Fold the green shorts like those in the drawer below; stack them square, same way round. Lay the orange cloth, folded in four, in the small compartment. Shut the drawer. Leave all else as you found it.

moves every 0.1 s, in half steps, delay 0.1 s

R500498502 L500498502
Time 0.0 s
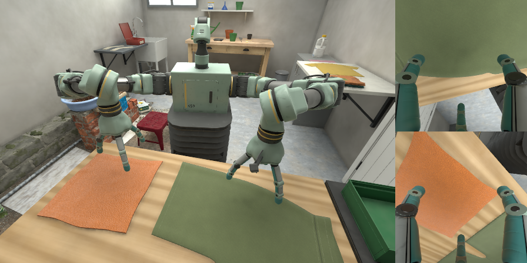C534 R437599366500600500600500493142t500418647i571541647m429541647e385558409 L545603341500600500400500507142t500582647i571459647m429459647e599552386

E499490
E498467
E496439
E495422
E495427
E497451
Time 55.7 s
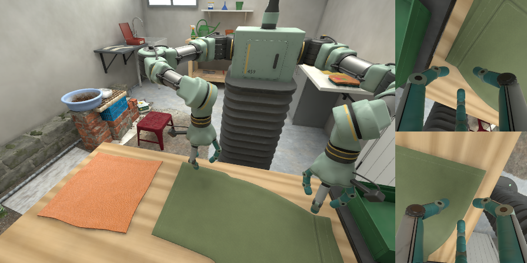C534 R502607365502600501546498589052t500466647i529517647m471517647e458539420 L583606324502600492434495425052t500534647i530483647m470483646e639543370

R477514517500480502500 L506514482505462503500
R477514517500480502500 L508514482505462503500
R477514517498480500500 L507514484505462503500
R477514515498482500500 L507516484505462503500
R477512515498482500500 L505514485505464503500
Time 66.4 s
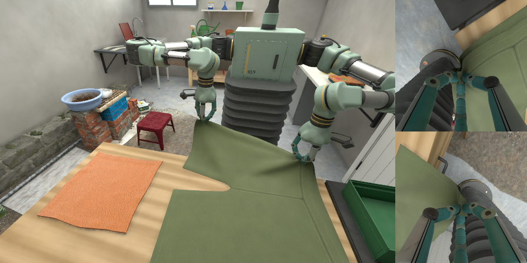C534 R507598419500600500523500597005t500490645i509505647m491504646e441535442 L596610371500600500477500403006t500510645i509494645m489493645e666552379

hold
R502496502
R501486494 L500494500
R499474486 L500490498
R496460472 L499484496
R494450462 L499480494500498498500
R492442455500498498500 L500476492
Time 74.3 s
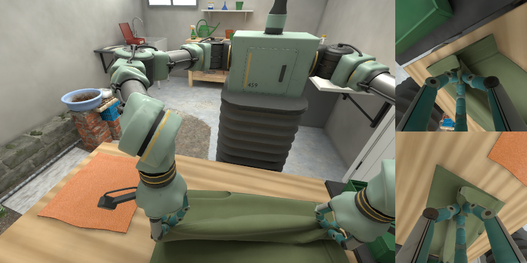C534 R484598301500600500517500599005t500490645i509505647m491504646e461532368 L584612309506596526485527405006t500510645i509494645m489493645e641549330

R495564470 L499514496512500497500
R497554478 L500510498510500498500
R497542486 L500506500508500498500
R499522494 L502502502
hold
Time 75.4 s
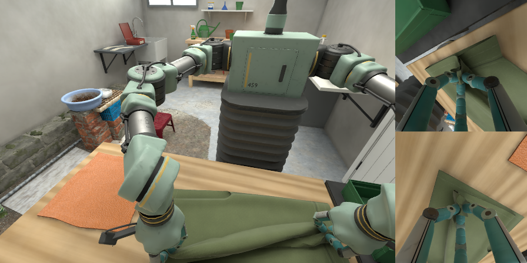C534 R483611296500600501517499599005t500490645i509505647m491504646e467541364 L584615308509593536486537408006t500510645i509494645m489493645e635550329

R504526516504498499500 L501510512514500497500
R504526516504498499500 L501510514514500497500
R503522514504500499500 L501508512512502497500
R503516512504500499500t500529480i464479465m536481466 L502506510509502496500t500472480i467520468
R502510508t500519487i473484477m526486478 Lt500482487i476515479m525515480
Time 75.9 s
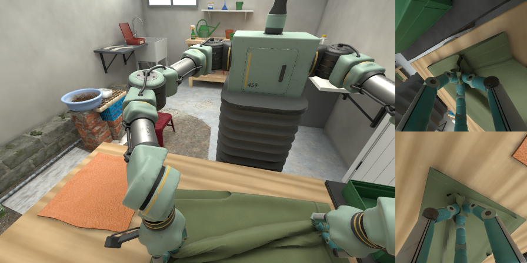C534 R483616298501600504516496599005t500490645i509505647m491504646e468544364 L584617310511589544486545412006t500510645i509494645m489493645e631551329

Rt500499497i495497494m504499494 Lt500502497i497503495m504503495
Rt500484501i513507500m487509500 Lt500516501i514493501m489494501
Rt500482501i516510500m484511501 Lt500518502i516491502m486492502
Rt500482502i517511501m482511502 Lt500518503i518490503m485490503
Rt500493501i509505501m491505502 Lt500513502i509495501m492495501
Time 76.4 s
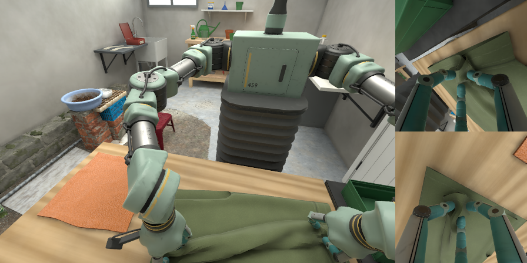C534 R483617298501600505516495599037t500472646i522513646m478513646e468544364 L584617310512588545486546412036t500527646i523487646m478487646e630551329

Rt500500501i502501501m498501501 Li502499500m498499500
Rt500504499i496497499m505497499 Lt500505501
Rt500509497i487493496m513493496
Rt500514495i482490492m518489492 Lt500502501
Rt500509497i489494495m511493495
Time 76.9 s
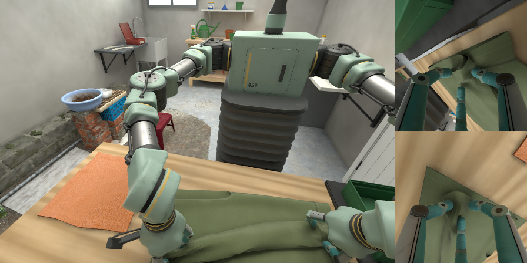C534 R483617298501600505516495599022t500479644i515509643m485509643e468545364 L584617310512589545486546412043t500531646i525486647m475486646e630551329

Rt500503500i497498500m503498500 Lt500501501
Rt500498502i503502503m497502503 Lt500501501
Rt500497502i504502503m496503503 Lt500501501
Ri503502502m497502502 Lt500500501
Rt500499501i503501502m497502502
Rt500499501i503501502m497501502
Rt500499501 Lt500499500
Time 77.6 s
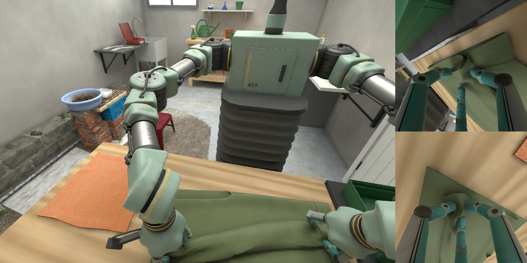C534 R483617298501600505516495599023t500479646i516509646m484509646e468544364 L584617310512589545486546412041t500529647i525486647m475486646e630551329

Ri501501501
hold
Rm499501500
hold
hold
R499496504i501500500 L501500504t500500499
R499496506 L499500504
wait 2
R501498504 L501498504
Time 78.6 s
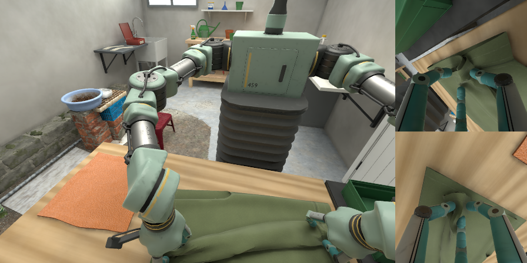C534 R483617299501600505516495599025t500479646i518510646m483510646e467544364 L584618310512589545486546412040t500528646i525486647m475486646e630551329

hold
Lt500501501
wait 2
R503498505498500500500 L502498508496500501500
R504500507496500501500 L501498512493500504500
R506502509492500502500 L502500516487500505500
R506504509490502502500 L500500518481500506500
R508504506486502503500 L502500518477498505500
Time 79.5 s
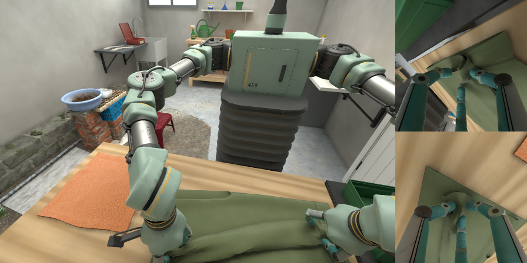C534 R484618299501600502516498599025t500479646i518510646m483510646e465545366 L584618312510591540485542410041t500528647i525486647m475486646e635552330

R507504505486500503500 L500498518475498506500
R504502499486500503500 L501500514473498506500
R502500491486500503500 L501500512473500508500t500499500
R500498482486500503500 L500500508473500508500
R500498471486500503500 L499498506473500508500
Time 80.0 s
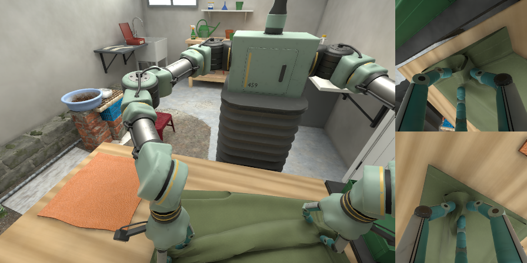C534 R485619298498600492516508598025t500479646i518510646m483510646e461546368 L584618314505597522485522404041t500528647i525486647m475486646e645554332

R498500464486500503500 L498500502473500506500
R497500458486500503500 L495500497473500506500
R497498458486500503500 L494500481473500506500
R499496459486500503500 L488498466473500506500
R498496464486500503500 L488498454473500506500
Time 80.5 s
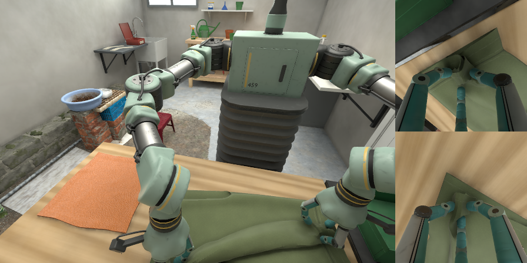C534 R484619289496598483516518597025t500479646i518510646m483510646e465547366 L583619312500600502484502401040t500528647i525486647m475486646e649555334

R498498466486500503500 L484498446473500506500
R497498468486500503500 L485498442475500506500
R497498468486500503500 L485498442479500505500
R497496470486500503500 L485498442480500504500
R498496472486500503500 L487498443482500504500
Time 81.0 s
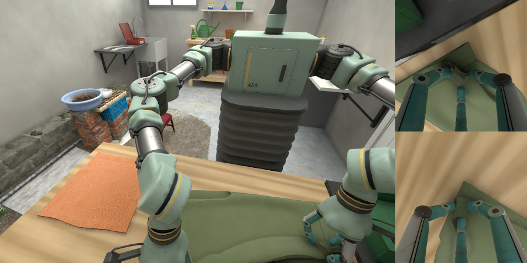C534 R483619281494596473515527595025t500479646i518510646m483510646e469549364 L579619299496599484484483403040t500528647i525486647m475486646e647556334

R497496476488500503500 L489496449486500503500i499501500
R498496482t500493501i507504501m493504501 L491496461490500502500
R498496490494500501500 L495496477
L498498490496500501500
hold
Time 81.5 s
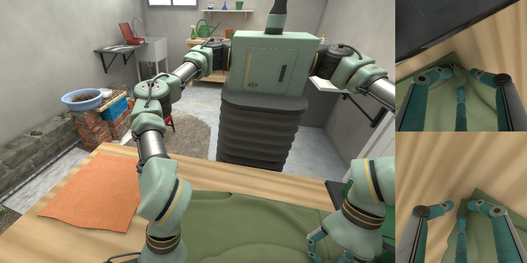C534 R483619276492594467515534593037t500473647i523513647m478513646e470550363 L577619290494597476485476404040t500528647i524486647m475486646e645556333

Li500501500
Rm498500500
Lm501500501
hold
L500498500
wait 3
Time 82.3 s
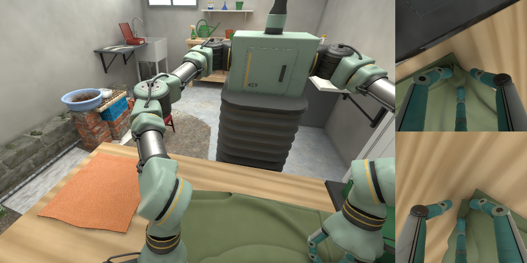C534 R483619276492594467515534593040t500472647i524514647m475514647e470550363 L577619289494597475485475404039t500528647i524486647m476486647e645557333

Rm499501501 Li500502500m500501499
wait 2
Li500501500
R503490503t500493500i506504500m493505500 L500494502t500507500i506497500m493496500
R503478503t500485500i513508500m484510500 L498486502t500508500i508496500m492495500
R505462505500498502500t500479500i518511500m475515498 L498474502502500500500i509495500m491495500
R508448506500496502500m482510499 L498462502504500499500i504497500m493496500
R515444511500494502500m493504499 L501456504506500499500i501499500m499499500
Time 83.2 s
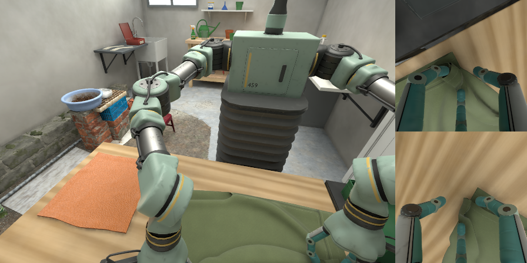C534 R483614276492594467514534593081t500453647i540523647m455526646e469547363 L577616289494597476485476404057t500535647i532482647m467481646e644555332

R522452516500492502500 L501454504506500499500i499500500
R534464523501490504500m502498501 L501462506506498499500m503501500
R548474530501490504500 L499468506508494498500i499500500m502501500
R559478536501490504500 L500474508510490500500
R569482542501490504500m501500500 L499478513512486499500
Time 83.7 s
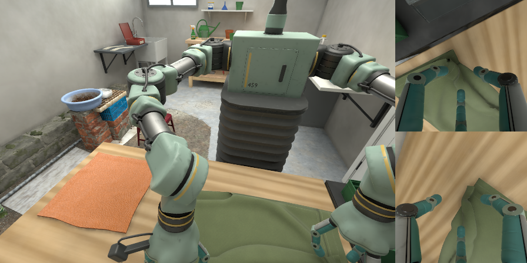C534 R491607280492594466507534594085t500450647i543525647m456525647e467541364 L577608290496598482487481403056t500536647i531482647m469482646e643549331

R574484547501490504500 L500480516510486500500
R579488550503490503500 L499482523510486500500
R577490550503490503500 L500482527510486498500
R576494546502490502500 L499482531512484499500
R571498543500490502500 L500486535512484499500
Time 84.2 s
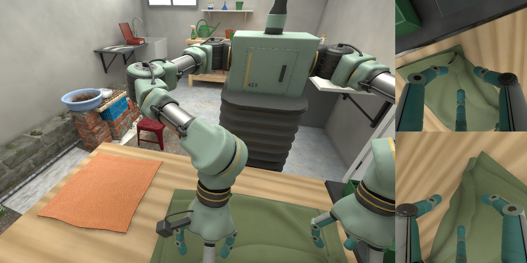C534 R507604290492594467499533594084t500450647i543525647m456525647e468538364 L577605295498599489498489401055t500536647i531482647m469482646e642547331

R567504542500492502500 L501488539512484499500
R563508541501492504500 L501490541510486498500e498508500
R560512540500492502500 L501492541510488498500
R553514535500494502500 L501494539510488500500
R542512530500496502500 L501496533508490500500
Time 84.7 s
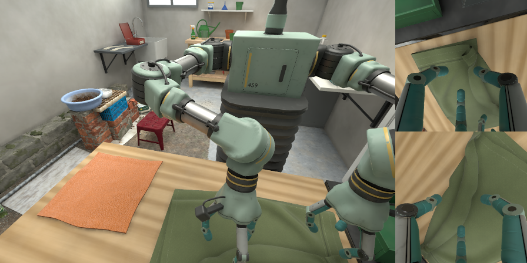C534 R521607298492594466493533594084t500450647i543525647m456525647e472538362 L577603303499600497508497400055t500536647i531482647m469482646e643548331

R530508522500496502500 L499496525506492499500
hold
hold
hold
hold
R498498502
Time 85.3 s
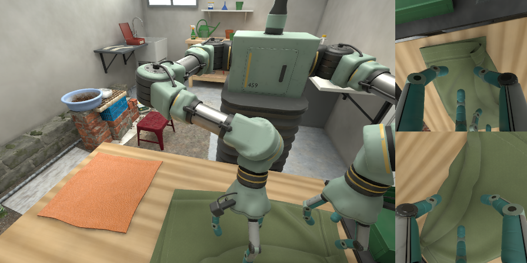C534 R525608300492594467491533594084t500450647i543525647m456525647e474539361 L577603306500600500512500401055t500536647i531482647m469482646e643548331

hold
R498498502
R498498500
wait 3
R501504506 L500506510
R502510508 L502518518
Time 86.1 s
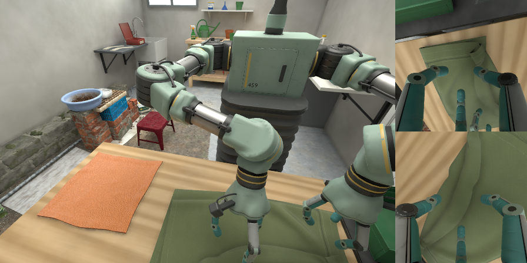C534 R525608300492594467491533594084t500450647i543525647m456525647e474539361 L577603306500600500512500401055t500536647i531482647m469482646e643548331

R502518510 L502534528
R503522512 L504544536
R503526512 L503550540
R503526514 L503552540500502502500
R503522512 L502544534
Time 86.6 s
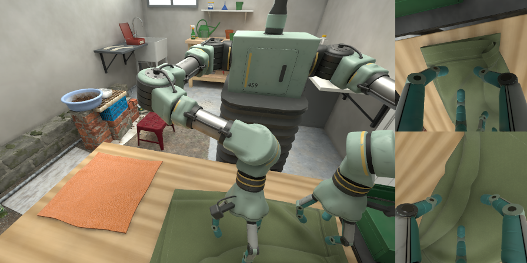C534 R525614302492594467490533594084t500450647i543525647m456525647e474542361 L578613313500600500511500401055t500536647i531482647m469482646e645555333

R502516510 L502534528
R499508506 L502520518500500500500
R499504504
hold
hold
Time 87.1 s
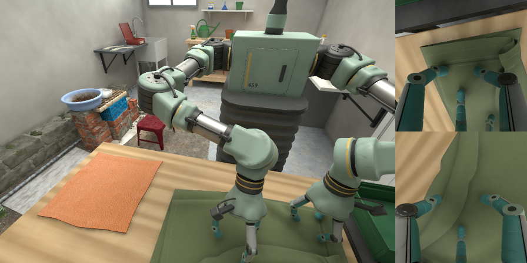C534 R526616303492594467491533594084t500450647i543525647m456525647e473544361 L578618316499600500511500401055t500536647i531482647m469482646e647559334

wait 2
L498498502
L498500502
L498502502
L499502504
L499502504
L498502502
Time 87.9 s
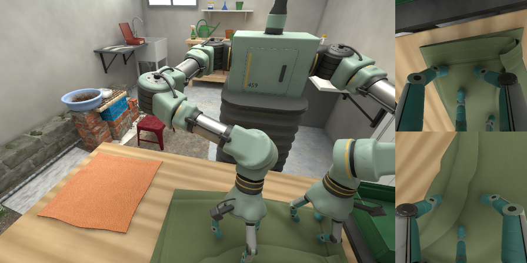C534 R526616303492594467491533594084t500450647i543525647m456525647e473544361 L578619316499600500511500401055t500536647i531482647m469482646e646559334

L500504502
L500504502
hold
L498502502
L498502502
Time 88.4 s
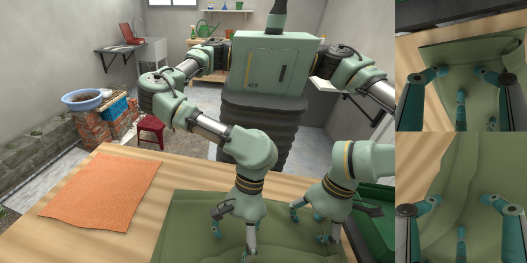C534 R526616303492594467491533594084t500450647i543525647m456525647e473544361 L578620316499600500511500401055t500536647i531482647m469482646e646560334

L498504502
Li499500500
hold
hold
R498500500501500494500
R498504500499498488500 L500500502
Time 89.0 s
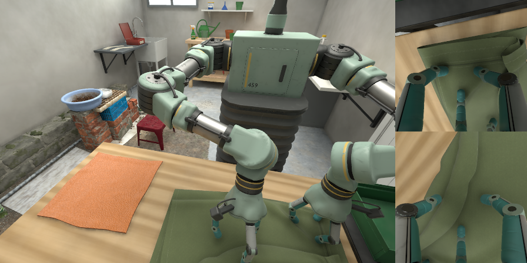C534 R526616303492594467491533594084t500450647i543525647m456525647e473544361 L578620316500600500511500401055t500536647i531482647m469482646e646560334

R496508501500498482500
R498508500498496482500
R499504494 L498502502i499501500
R501500487499498494500
R501498477500500498500
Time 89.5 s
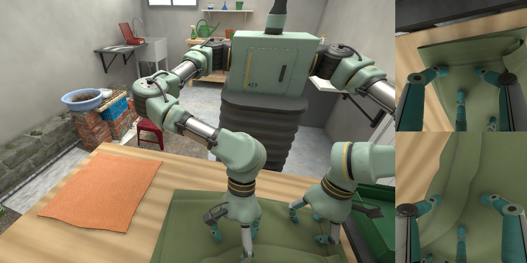C534 R526618302503594466492534594084t500450647i543525647m456525647e469548364 L578621316500600500511500401055t500536647i531482647m469482646e646560334

R502498471i501500500 L500500502t500500499
R503498467
R504498464 Li499500500
R504496462
R503498460 L500502502
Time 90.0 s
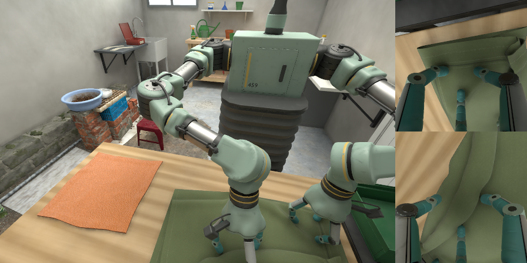C534 R526618294503594466493534594085t500450647i544525647m456526647e474549361 L578621316500600500511500401055t500536646i531482646m469482646e646560334

R503496460 Lt500499500i497502499m503502499
R503498460 L500500502t500495499i492504498m507505498
R503496460 Lt500493499i490506498m510506498
R503498460m500499500 L500500502
R503496460 Li496502500m504502500
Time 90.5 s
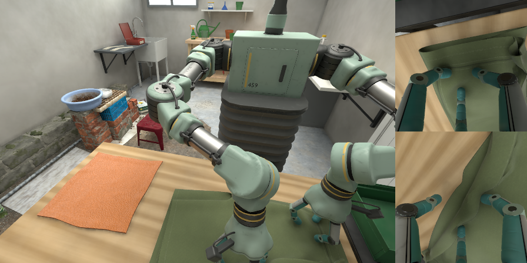C534 R527618285503594467493534594085t500450647i544525647m456526647e481549358 L578621316500600500511500401039t500530645i523487645m477487645e646560334

R503496460 L498500502t500498500
R503494460 L499500504t500499501i501500501m499499501
R503494460
R502494463 Li501499501m498499501
R503494467 L500502502i501499501
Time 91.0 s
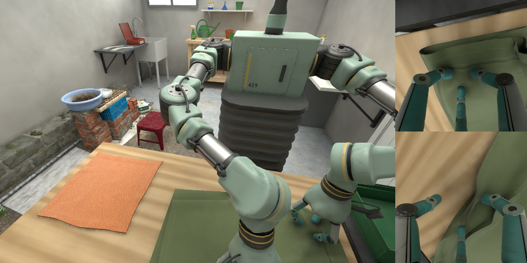C534 R528618276503594467493534594085t500450647i544525647m456525647e490550356 L578621316499600500511500401037t500529646i522488645m478487645e646560334

R502494473
R502494481
R500494490 L499500504
hold
Li502499501
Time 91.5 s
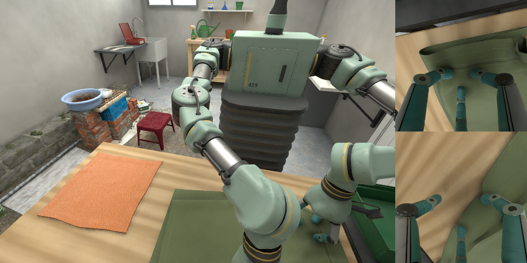C534 R528617271503594466493534594085t500450647i544525647m456525647e496550354 L578621316499600500511500401038t500529646i522487645m477487646e646560334

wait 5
R497496505
hold
hold
hold
R497484507500498500500t500504500i496498500m504498500 L498490502t500501500
R496470509502494500500t500507500i494497500m506497500 L497476503t500503500i504498501m496498501
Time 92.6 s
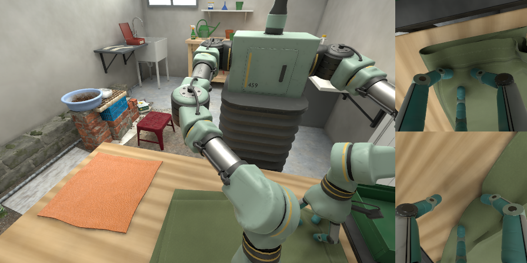C534 R528617271503594466493534594085t500450647i544525647m456525647e495550354 L578621316499600500511500401038t500529646i522487645m477487646e646560334

R490452512504490501500t500509498i488494498m511494498 L493464504t500507500i509495501m492495501
R486446518506488501500t500503500i498499500m502499500 L487456505502498500500t500510501i511494501m489494501
R480452521507484503500t500502500i498499500m502499500 L477460509502496498500
R477466524509478504500t500513497i485491496m516491496 L466468512500494498500
R473478527512474506500t500503500i498499500m502499500 L452476515500494500500
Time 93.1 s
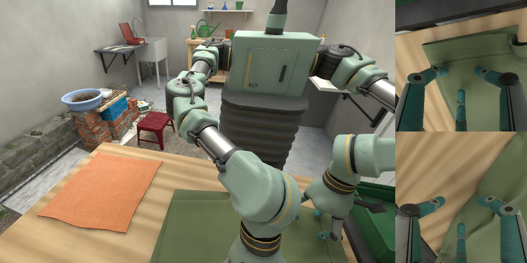C534 R526608274505595470485530594069t500458646i536521647m463521646e490543355 L576614317500600501512501401060t500539647i533481647m467481647e643556332

R472484529512474506500t500509499i489494498m510494498 L442480517500492500500
R469486534512474506500t500495502i506504502m494504502 L433482521500492500500
R469486536512474506500 L425484523500492500500
R464486539512474506500 L421486524500494500500
R464488541512472506500 L421490524500494500500
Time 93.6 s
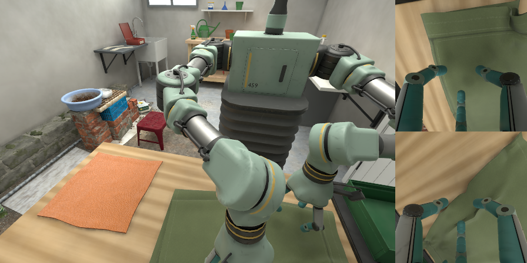C534 R519605280505598479465521591060t500461647i532519646m468519646e485540356 L563611320500600501518501402063t500540647i534481647m466480647e630555330

R461488544512472506500 L426492525500494500500
R461490546512472506500i501500500m499500500 L430496524500492500500
R458492550512474508500 L433498521498492500500
R457492553512474508500 L435500521498494500500
R453492556512474506500 L435504519500494500500
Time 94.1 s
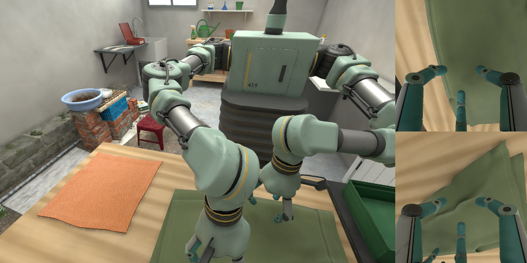C534 R511604289504599488446512583063t500460647i534520647m466520647e476536360 L547610325500600500523500403063t500540647i534481647m466480647e615556329

R451494556512474506500 L436506518500494500500
R451496556512474506500 L438508518500494500500
R453496554512476506500 L444508517498494500500
R460496548509480504500 L454508514
R470496540507486505500 L466506512500496502500
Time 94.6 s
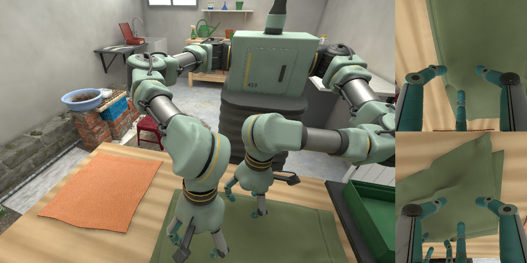C534 R500603301501600497431503572063t500460647i534520647m466520647e466533365 L533612328501600500527500404063t500540647i534481647m466480647e602557331

R483498524505492503500 L481504508
hold
hold
hold
hold
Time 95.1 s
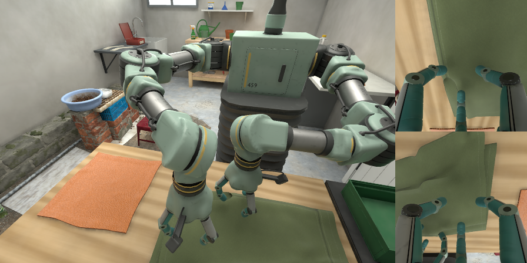C534 R497603305500600500427500569063t500460647i534520647m466520647e464532366 L530613329500600501529501404063t500540647i534481647m466480647e600558332

hold
R505496503
L502496502
hold
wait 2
R502498502 L503504503
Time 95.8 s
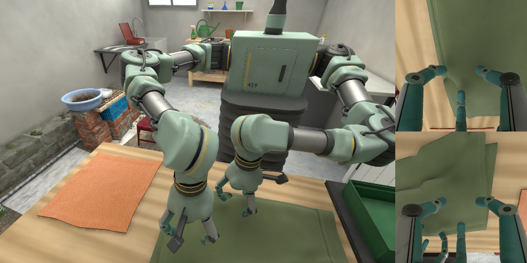C534 R497603305500600500428500569063t500460647i534520647m466520647e464532366 L530613329500600501529501404063t500540647i534481647m466480647e600558331

L501512504
L499520504498500500500
L498522502
L498520502
L498518502e497506503
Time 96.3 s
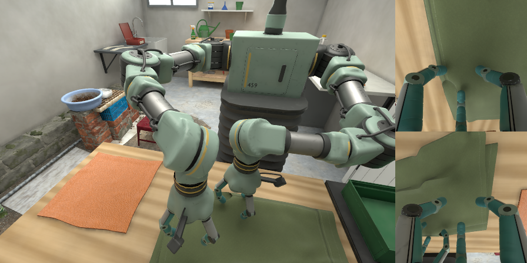C534 R497603305500600500428500569063t500460647i534520647m466520647e464532366 L529617330500600500529500404063t500540647i534481647m466480647e600560332

L499512504
hold
hold
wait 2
L502500502
L502502502
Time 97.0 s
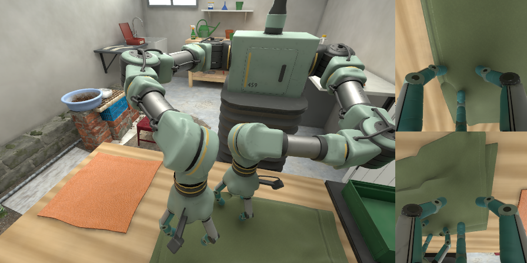C534 R497603305500600500428500569063t500460647i534520647m466520647e464532366 L529619330500600500529500404063t500540647i534481647m466480647e599561332

L502506502
L502506502
L502506502
L502506502
L502506502i501499500
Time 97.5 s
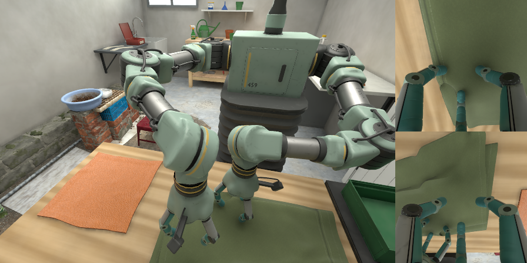C534 R497603305500600500428500569063t500460647i534520647m466520647e464532366 L529620330500600500529500404063t500540647i534481647m466480647e599562333

L502508502
hold
Lt500500499
hold
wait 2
Lt500497501i497501501m504502500
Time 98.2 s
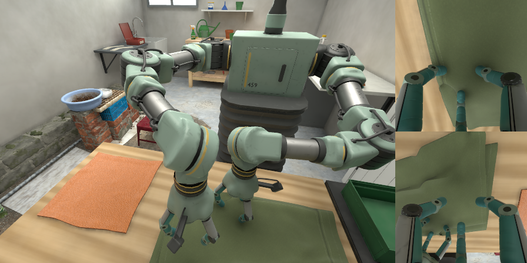C534 R497603305500600500428500569063t500460647i534520647m466520647e464532366 L529621330500600500529500404062t500539646i534481646m466480647e599562333

Lt500496501i496502501m504503500
Lt500496500m504503500
Lt500494500i496502500m504503500
Lt500494500i495503500m505503500
hold
Lt500494500i495502500m505503500
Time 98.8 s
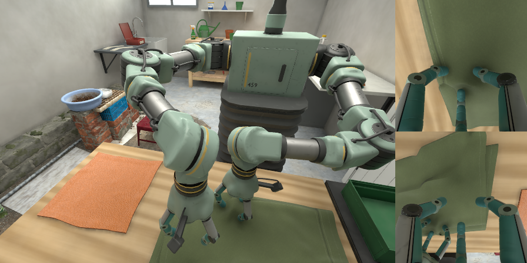C534 R497603305500600500428500569063t500460647i534520647m466520647e464532366 L529621330500600500529500404052t500534647i530483647m470483647e599562333

Lt500494500i495502500m505503500
Lt500493500i495502500m505503500
Lt500493500i495502500m505503500
Lt500493499i495502499m506503499
Lt500492499i495503500m506503499
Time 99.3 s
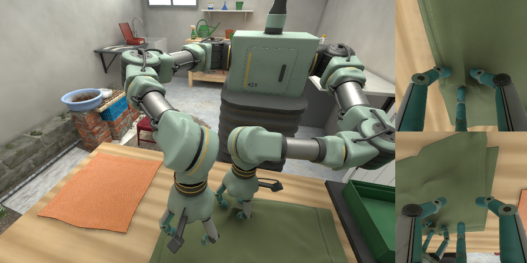C534 R497603305500600500428500569063t500460647i534520647m466520647e464532366 L529621330500600500529500404041t500527648i526486647m474485647e599562333

Lt500492499i495502500m506503499
Li495502500m505503500
Lt500494500i495502500m505503500
Lt500494500i494502500m505503500
Lt500493499i494503499m505503499
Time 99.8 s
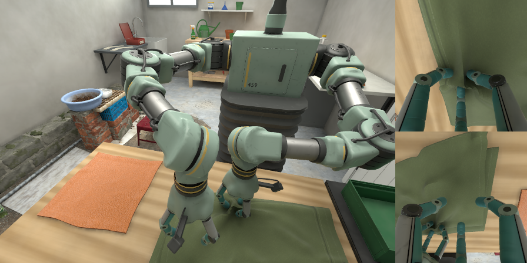C534 R497603305500600500428500569063t500460647i534520647m466520647e464532366 L529621330500600500529500404029t500520648i522488647m480488647e599562333

Lt500499499m505503500
Li494503500m505503500
Lm505503499
Lm506504499
L502504502i493503499m506503499
L502504502i497501499m506503499
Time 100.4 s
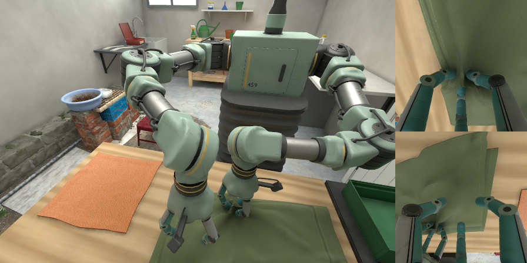C534 R497603305500600500428500569063t500460647i534520647m466520647e464532366 L529621330500600500529500404022t500520647i517491648m484491648e599562333

Lt500498500i497501499m503501499
Lt500486494i483509491m517510490
Lt500475486i469517478m530517477
Lt500468479i463521467m537521466
Lt500473482i466519469m534519469
L503504503
